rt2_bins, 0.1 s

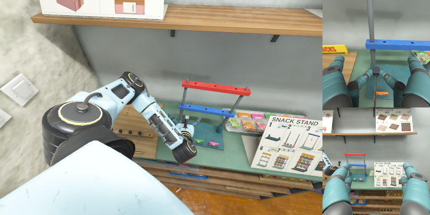R 331 -379 473, 74 67 -5, 67 -74 0, 112, tips 19 -66 131, 19 66 131, -19 66 131, -19 -66 131. L 446 266 191, 71 57 -41, 63 -78 -1, 112, tips 18 75 127, 19 -75 127, -19 -14 133, -19 13 132. Base. Head 48 50. Camera 103 56 750, 43 48 -77, 74 -67 0

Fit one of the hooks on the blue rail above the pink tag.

0 128 128 128 128 128 128 0 128 128 128 128 128 128 128 128 128 128 128 128 143 114 136 128 127 127 0 128 128 128 128 128 128 128 128 128 128 128 128 128 128 128 128 128
